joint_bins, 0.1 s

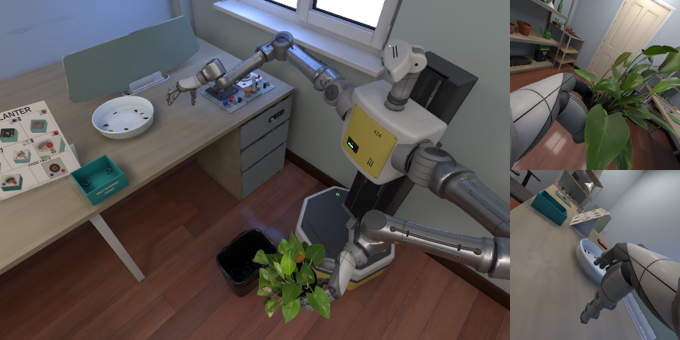R joints 25 97 -40 98 45 -26 51, 653 -659 851, 34 -19 -92, 93 -7 36, 101, tips 9 -7 134, 25 109 136, 6 110 135, -11 110 131. L joints 100 94 -98 133 -152 61 -10, 618 334 933, 78 -45 -43, -50 -87 0, 71, tips 12 -9 134, 25 -99 137, 7 -92 136, -11 -47 60. Torso joints 508. Base. Camera 847 528 1681, -29 -59 -75, -90 44 1

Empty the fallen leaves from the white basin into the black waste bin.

144 114 126 116 132 112 123 205 129 131 129 128 125 129 128 125 128 128 126 128 128 128 128 128 128 128 128 138 127 128 128 128 128 128 128 128 128 128 128 128 128 128 128 128
